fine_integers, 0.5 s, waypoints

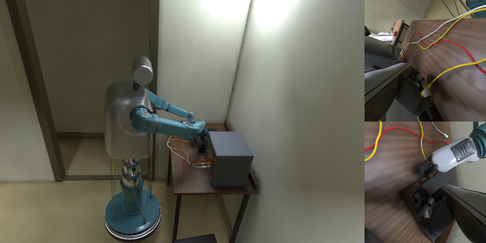R 586 4 62, 42 -42 -81, 16 91 -38, 0, tips 17 39 106, 20 48 107, 7 45 63. L 525 119 22, 34 8 -94, 19 97 15, 1, tips 19 -35 107, 20 -56 108, 7 -45 62. Base. Camera -92 -1327 1149, 28 81 -51, 96 -27 8
58567,405,6196,979,26121,-5777,0,1708,3909,10577,1984,4812,10675,668,4471,6273,52465,11942,2224,2979,27834,1676,54,1879,-3524,10655,1998,-5609,10794,662,-4547,6232,0,0,0

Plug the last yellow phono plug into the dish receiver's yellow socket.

58421,48,5179,920,26132,-6017,46,1950,5502,9653,2191,3736,9839,669,4473,6262,54230,11953,2293,2946,27798,1671,0,1933,-4994,9876,2213,-4107,9802,664,-4550,6224,16,-1,0
